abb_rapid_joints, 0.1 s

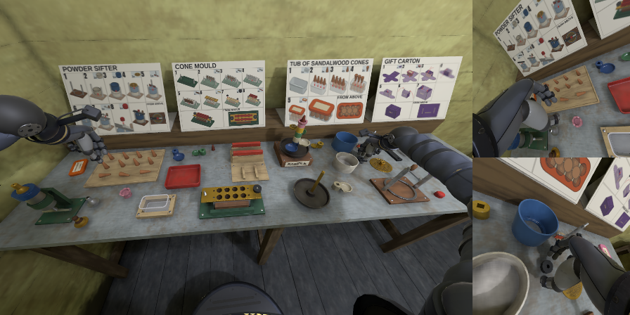R joints 64 66 -71 53 70 -46 23, 599 -651 27, 0 0 -100, 86 -51 0, 44, tips 16 17 125, 23 77 126, 7 77 125, -10 40 66, -22 39 60. L joints 107 75 -97 115 -114 78 -120, 521 377 210, 1 0 -100, -95 -32 -1, 22, tips 15 -29 124, 24 -65 126, 6 -66 125, -10 -40 66, -21 -39 59. Torso joints 614. Base. Camera 131 -8 549, 71 -7 -70, -10 -100 0
T_ROB_R: MoveAbsJ [64.3,66.0,-70.5,53.4,70.5,-45.6,23.5], vmax, fine, tool0;
T_ROB_R: g_MoveTo 44.3;
T_ROB_R: Set_thumb [15.6,17.4,124.7];
T_ROB_R: Set_index [23.3,76.9,125.6];
T_ROB_R: Set_middle [6.7,76.5,125.2];
T_ROB_R: Set_ring [-9.8,40.4,65.6];
T_ROB_R: Set_little [-21.6,39.0,59.9];
T_ROB_L: MoveAbsJ [107.5,75.5,-97.1,115.1,-113.8,77.6,-119.6], vmax, fine, tool0;
T_ROB_L: g_MoveTo 22.0;
T_ROB_L: Set_thumb [14.7,-28.6,124.1];
T_ROB_L: Set_index [23.9,-65.3,125.6];
T_ROB_L: Set_middle [6.2,-65.9,125.4];
T_ROB_L: Set_ring [-9.9,-40.0,66.0];
T_ROB_L: Set_little [-21.0,-38.9,59.5];
Set_torso [614.5];
Set_base [0.0,0.0,0.0];

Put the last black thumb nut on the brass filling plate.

T_ROB_R: MoveAbsJ [63.6,65.5,-70.5,52.6,70.7,-44.8,23.3], vmax, fine, tool0;
T_ROB_R: g_MoveTo 36.0;
T_ROB_R: Set_thumb [14.6,21.4,124.7];
T_ROB_R: Set_index [23.3,71.2,125.6];
T_ROB_R: Set_middle [6.7,71.4,125.2];
T_ROB_R: Set_little [-21.4,39.1,60.0];
T_ROB_L: g_MoveTo 22.3;
T_ROB_L: Set_thumb [14.8,-29.0,123.9];
T_ROB_L: Set_index [24.1,-65.8,125.7];
T_ROB_L: Set_middle [6.1,-65.8,125.3];
T_ROB_L: Set_ring [-9.9,-39.9,65.9];
T_ROB_L: Set_little [-20.7,-38.8,59.5];
Set_base [0.1,0.0,0.0];
